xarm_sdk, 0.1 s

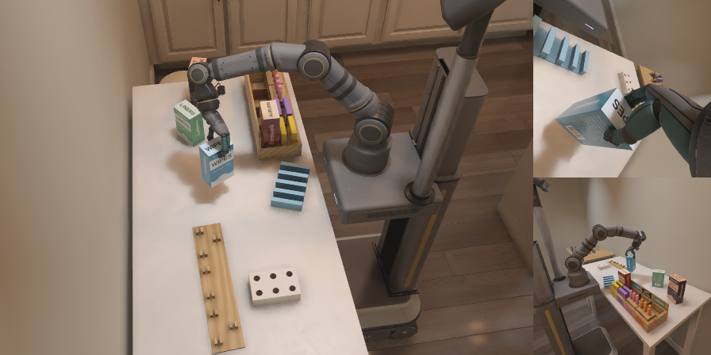R 517 -11 197, 22 14 -97, -51 86 0, 47, tips 13 10 105, 18 69 106, 3 70 105. Base. Camera 534 1112 1373, -9 -64 -76, -99 14 1
arm.set_servo_cartesian([516.9, -11.3, 197.4, 179.8, 15.1, -149.4])
arm.set_gripper_position(495)
arm.move_thumb(12.8, 10.0, 104.5)
arm.move_index(18.2, 69.4, 105.7)
arm.move_middle(3.3, 69.7, 105.0)
base.move(0.0, 0.0, 0.0)

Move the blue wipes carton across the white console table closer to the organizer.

arm.set_servo_cartesian([516.8, -10.4, 197.8, 179.8, 15.1, -149.4])
arm.set_gripper_position(340)
arm.move_thumb(13.6, 20.9, 103.4)
arm.move_index(18.0, 63.8, 104.5)
arm.move_middle(3.4, 65.1, 104.4)
base.move(0.0, -2.7, 0.0)
